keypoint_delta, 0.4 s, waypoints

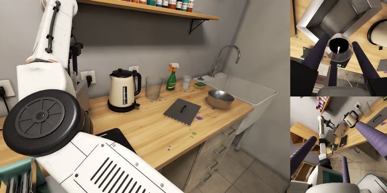R 552 124 280, -86 7 50, 51 6 86, 116. L -298 223 523, -14 99 8, 43 -1 90, 71. Camera 490, 4 48 88, 100 -9 0

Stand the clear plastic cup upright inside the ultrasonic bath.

R500500500500500500500500500 L454509498491500493500499510
